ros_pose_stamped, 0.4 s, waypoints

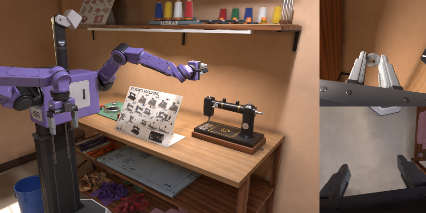R 367 -211 1036, 0 0 -100, 0 100 0, 94. L 608 501 1226, 1 100 0, 0 0 -100, 27. Base. Camera 1333 -773 1445, -60 74 -29, 78 63 1
right_pose: {position: {x: 0.3672, y: -0.2110, z: 1.0357}, orientation: {x: -0.001, y: 1.000, z: 0.000, w: 0.002}}
right_gripper: {position: 0.0940}
left_pose: {position: {x: 0.6076, y: 0.5014, z: 1.2256}, orientation: {x: -0.707, y: 0.002, z: -0.003, w: 0.707}}
left_gripper: {position: 0.0268}
base: {forward: 0.0000, left: 0.0000, turn_left: 0.000}

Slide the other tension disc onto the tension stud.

right_pose: {position: {x: 0.3682, y: -0.2105, z: 1.0353}, orientation: {x: -0.001, y: 1.000, z: -0.001, w: 0.001}}
left_pose: {position: {x: 0.6084, y: 0.5016, z: 1.2251}, orientation: {x: -0.707, y: -0.003, z: 0.000, w: 0.707}}
left_gripper: {position: 0.0001}
base: {forward: 0.0475, left: 0.0000, turn_left: 0.000}
